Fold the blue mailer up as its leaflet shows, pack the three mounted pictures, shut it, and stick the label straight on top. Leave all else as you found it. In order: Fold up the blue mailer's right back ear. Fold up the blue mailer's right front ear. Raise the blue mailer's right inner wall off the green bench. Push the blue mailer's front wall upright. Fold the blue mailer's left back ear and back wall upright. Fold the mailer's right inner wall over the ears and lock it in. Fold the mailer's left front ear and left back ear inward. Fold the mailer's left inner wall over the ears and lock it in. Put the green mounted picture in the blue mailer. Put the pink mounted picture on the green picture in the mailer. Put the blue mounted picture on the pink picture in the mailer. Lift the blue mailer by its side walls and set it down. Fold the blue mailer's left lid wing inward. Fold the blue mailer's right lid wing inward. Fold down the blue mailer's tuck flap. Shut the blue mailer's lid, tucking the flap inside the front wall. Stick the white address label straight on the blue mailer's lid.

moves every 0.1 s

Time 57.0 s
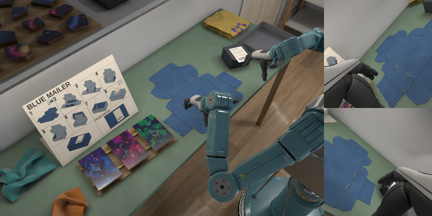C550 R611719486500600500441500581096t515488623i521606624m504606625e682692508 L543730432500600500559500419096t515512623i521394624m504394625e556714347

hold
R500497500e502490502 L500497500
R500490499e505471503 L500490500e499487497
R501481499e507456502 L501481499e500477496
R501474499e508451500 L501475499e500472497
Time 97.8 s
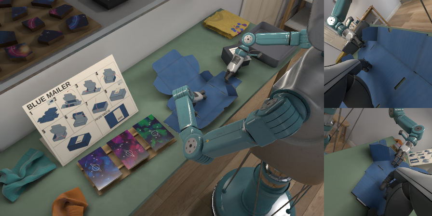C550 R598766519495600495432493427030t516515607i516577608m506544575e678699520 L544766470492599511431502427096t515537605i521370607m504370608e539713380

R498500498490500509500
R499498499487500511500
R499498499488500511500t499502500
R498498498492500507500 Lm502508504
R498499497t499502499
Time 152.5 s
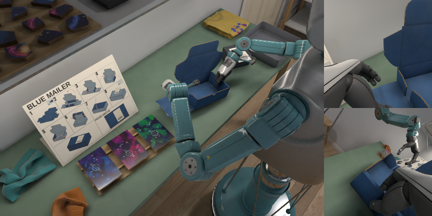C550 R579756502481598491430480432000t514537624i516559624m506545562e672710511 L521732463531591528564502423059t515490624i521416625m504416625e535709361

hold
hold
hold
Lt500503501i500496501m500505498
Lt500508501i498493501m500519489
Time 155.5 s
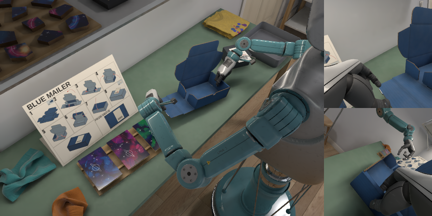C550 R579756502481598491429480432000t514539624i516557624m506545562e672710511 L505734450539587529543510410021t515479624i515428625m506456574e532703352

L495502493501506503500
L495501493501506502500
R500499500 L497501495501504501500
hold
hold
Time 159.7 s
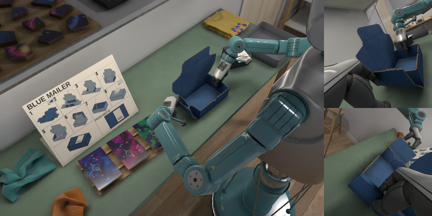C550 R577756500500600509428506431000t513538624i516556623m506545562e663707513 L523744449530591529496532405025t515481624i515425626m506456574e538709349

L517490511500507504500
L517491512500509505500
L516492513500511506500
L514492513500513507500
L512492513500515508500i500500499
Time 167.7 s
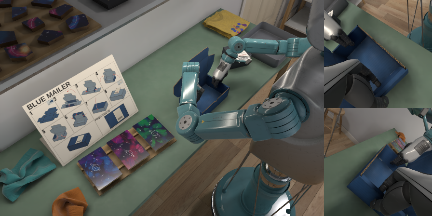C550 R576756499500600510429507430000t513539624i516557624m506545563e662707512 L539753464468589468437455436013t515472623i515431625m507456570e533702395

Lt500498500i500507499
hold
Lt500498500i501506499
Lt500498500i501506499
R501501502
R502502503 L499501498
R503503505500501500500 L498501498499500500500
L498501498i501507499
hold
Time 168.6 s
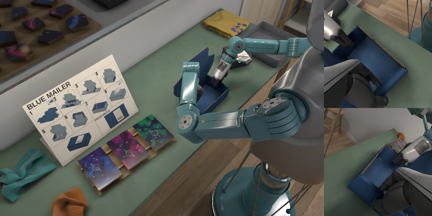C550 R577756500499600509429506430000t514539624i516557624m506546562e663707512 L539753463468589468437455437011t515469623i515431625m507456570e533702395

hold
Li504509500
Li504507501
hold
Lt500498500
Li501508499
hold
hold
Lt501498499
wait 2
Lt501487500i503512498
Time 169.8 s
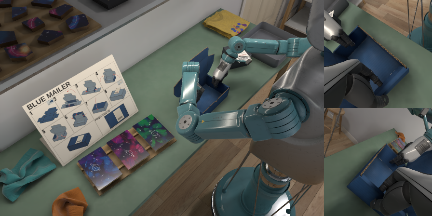C550 R577756500499600509429506430000t513539624i516557624m506546562e663707512 L539753464468589468437455436011t516469623i519431628m507456570e533702395

Lt501486499i503513498
hold
hold
Lt500490497
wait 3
Rt510530485
hold
hold
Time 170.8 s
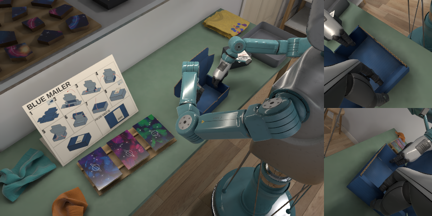C550 R577756500499600509429506430000t514539624i516557624m506546562e663707512 L539753464468590469437456436009t518467625i521430628m507456570e533702395

L499504497501500498500
L499503496503500496500
L499502496504501495500
L499501497504501495500
L499501497505501495500
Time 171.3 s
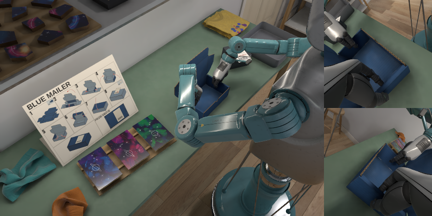C550 R577756500499600509429506430000t514539624i516557624m506546562e663707512 L539753463475593475435464433007t518465625i522430628m507456570e532703391

L499501497505500495500
L499500498505500495500
L499500499505501495500i500513498
L499499499505501495500
L499499499505500495500
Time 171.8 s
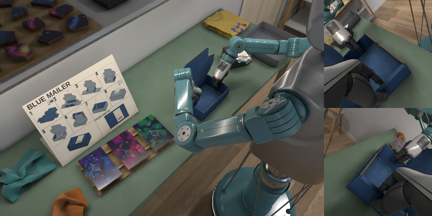C550 R577756500499600510429506430000t514539624i516557624m506545562e663707513 L539752463483597484432477431005t518464624i523432628m507456570e532704386

L499500499i500512498
hold
hold
hold
L500500499t500496499i500506499
L501501498499499500500t499500500i499500500
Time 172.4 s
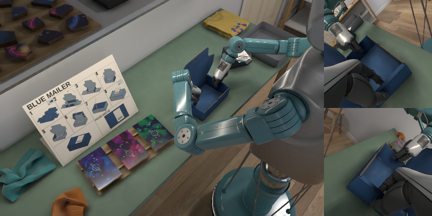C550 R577756500500600510429506430000t514539624i516557623m506545562e663707513 L539752463486598487432481430005t518464624i524432629m507456570e532705384

L502501498499499501500t500501500i500499500
L502501498498499501500t500502500i500499500
L502501498498499501500t500503500i501499500
L501501498t500503500i500499499
L501501498499499501500t499509500i497497497m500500502
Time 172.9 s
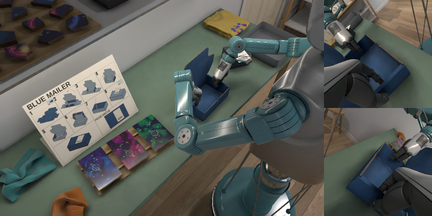C550 R577756500500600510429506430000t514539624i516557623m506545562e663707513 L540753462484598484434478429011t518467624i524427628m507456570e532705384

L502501498498498501500t498514500i494495496m500500503
L502501498498498501500t498516500i492492495
L502501498t498510500i493494496m500500502
L501501498499499501500i495497498
L501501499498498501500i496500500
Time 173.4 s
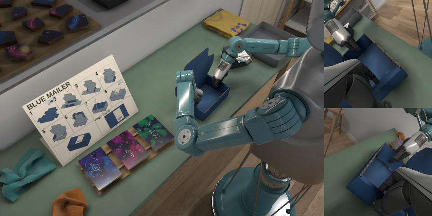C550 R577756500500600510428506430000t514539624i516557623m506545562e663707513 L541753460483597481436475427031t515483624i514419623m507456574e532705384

L502502501495499503500i497502501
L502504503493500506500
L502505504492500507500i499503501
L503505503492500507500i499503501
L502506503492500506500
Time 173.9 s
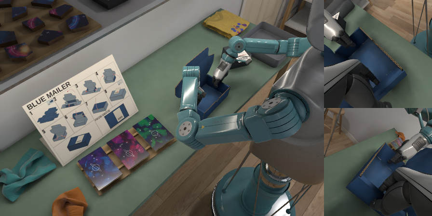C550 R577756500500600510428506430000t514539624i516557623m506545562e663707513 L542755461473591469440459431030t515484624i513422625m507456574e533704390

L502507503493500506500i500502501
L501505502496500504500
hold
Li501501500
hold
Lt500497500i501502500
L499500499t500492500i501501500
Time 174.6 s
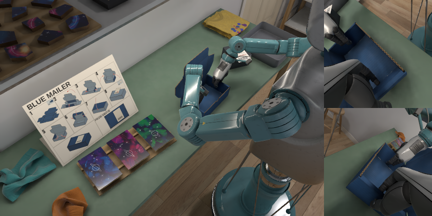C550 R577756500500600510428506430000t514539624i516557623m506545562e663707513 L542756462469588465442453433027t515482624i514423625m507456574e534704394

L498499498t500495500
L498499497t500496500
Lt500496500i501501500
L498500498i501501500
L498499497t500498499i501505499
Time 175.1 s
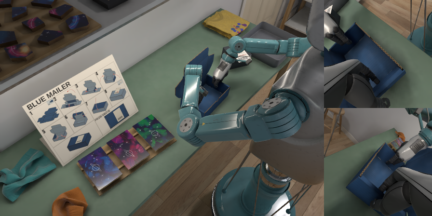C550 R577756500500600510428506430000t514539624i516557623m506545562e663707513 L542755461469589465442453433022t515475624i515420625m507456574e534704394

L497499497t500496499i501508500m500500499
L497499497i501509499m500500498
L497499497m500500497
L496500496
L496500496
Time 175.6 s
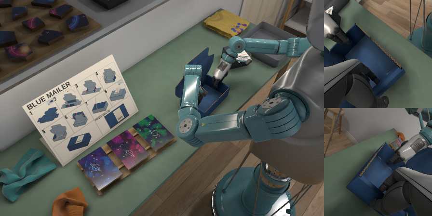C550 R577756500499600509429506430000t514539624i516557623m506545562e663707513 L541755460470589465442454433019t516472624i515419625m507456571e533703393

L496500496
hold
Li501510500
hold
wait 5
L497500497498500501500
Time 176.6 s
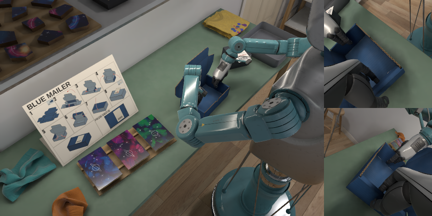C550 R577756500499600509429506430000t514539624i516557624m506545562e663707512 L541754460470589465442454433020t516472624i515418625m507456571e533703392

L497499496497500502500
L497499496496500503500
L496500496496500503500
L495500496496499503500
L495500496496499504500
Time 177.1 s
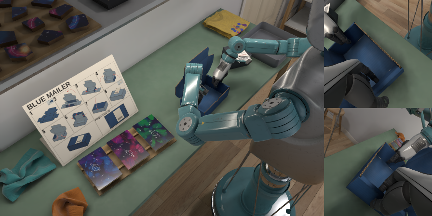C550 R577756500499600509429506430000t514540624i516557624m506545562e663707512 L540753459467586462443450435021t516472624i515416626m507456571e533702394

L495500495496500503500
L495500495497500502500
L494500494
hold
hold
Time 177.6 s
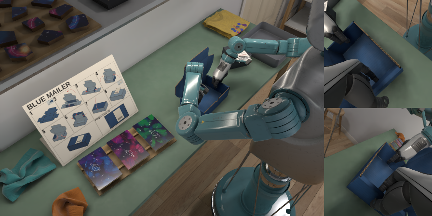C550 R576756499499600509429506430000t514540624i516558624m506546562e663707512 L540753459465585460444447436022t516472624i515414625m507456571e533702394

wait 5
L497503497
L498504498499499501500m500500499
L499504500500500500500
L500504501500500500500
L501504502500500500500
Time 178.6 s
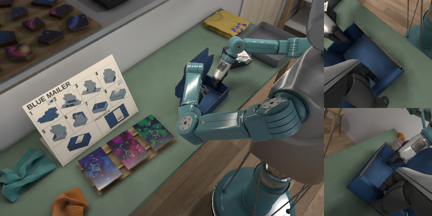C550 R576756499499600509429506430000t514540624i516557624m506546562e663707512 L541754460466586461444448435020t516471624i515418626m507456570e533702395

L501503502500500499500
L502503503
L502503503501500499500m500500501
L501503502
L501503502501499499500t500497499i500507499
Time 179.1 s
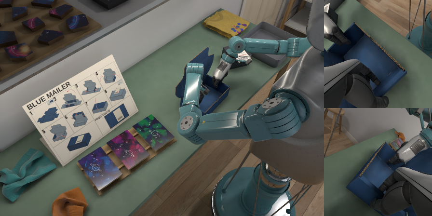C550 R577756500499600509429506430000t514539624i516557624m506545562e663707513 L542755461468587463443451435016t516472624i515425625m507456571e534703396

L501503502502500499500
L501503502502500499500
L502503502502500498500t501495499i501506499m500500499
L502503502t501494499i501507499
L501502501501500499500t501492499i501507499
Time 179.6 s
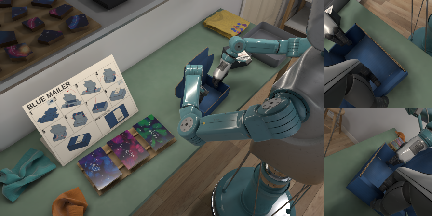C550 R577756500500600510428507430000t514539624i516557623m506545562e663707513 L543756462470589465442454433014t515472623i515429625m507456570e535704395

Lt501491498i501507499m500500499
Lt501489498i501508499
Lt501489497i501509498m500500498
Lt501488497i501510498m500500498
Li501511498m500500498
Lt501487497i501512497m500500497
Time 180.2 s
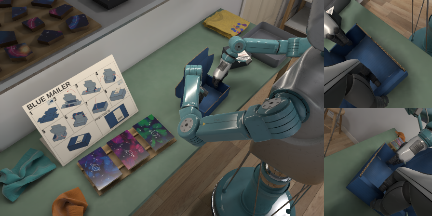C550 R577756500500600510428507430000t514539624i516557623m506545562e663707513 L543756462471589466441455432012t516470623i515430625m507456568e535704394

Lt501485496i501513497
Lt501484496i502514497
hold
Lt502483495i502515496
L501501501t502482495i502516496
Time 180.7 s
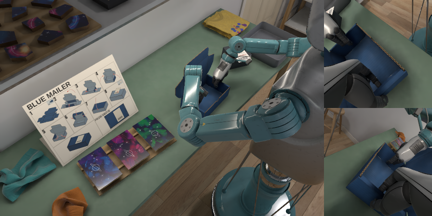C550 R577756500500600510428507430000t514539624i516557623m506545562e663707513 L543756462471590466441455432010t515469623i516431625m507456565e535704394

Lt502482494i502516495
L501501500t502481494i502516495
L501500500t502481493i502516495
Lt502478492i503518494
L501500501i503519494
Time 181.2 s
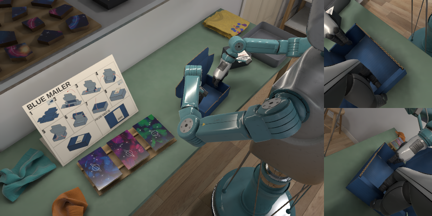C550 R577756501500600510428507431000t514539624i516556623m506545562e663707513 L542756462471589466441455432004t516465622i516436624m507456565e534704394

L500500501t502478492i503518494m500499499
Lt502478491i502514495
L501499501t503476490i502515494
Lt503476489i502517493m500500499
Rt511532484i505478489 Lt503475489i503519493
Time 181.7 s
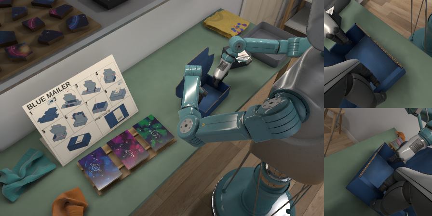C550 R577756501500600510428507431000t514539624i516556623m506545562e663707513 L542756461471590466441455432000t516462622i517440623m507455564e534704393

Li503519492
hold
hold
L501500502500500500500
L500499501505500496500t503481492i503515495m500499499
L500497500510500492500t502484494i502511496
